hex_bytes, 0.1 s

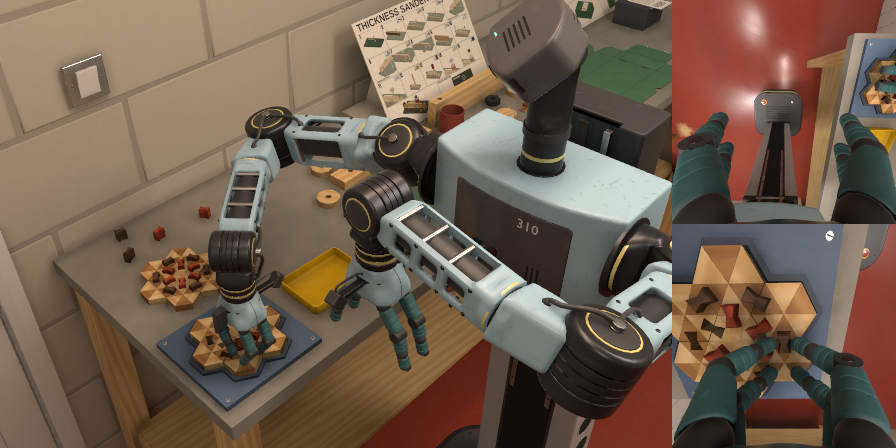R -186 958 883, -1 100 0, 70 0 -71, 15, tips 19 -16 131, 19 15 130, -19 15 131, -19 -15 130. L 36 756 727, 0 100 0, -70 0 71, 112, tips 19 66 131, 19 -66 131, -19 -66 131, -19 66 131. Base. Camera 1001, -2 61 79, 100 3 0

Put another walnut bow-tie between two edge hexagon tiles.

8007F87C5800800800DD4800800800800800800800800800800800800800800800800800800000800800800800800800800800800800800800800800800
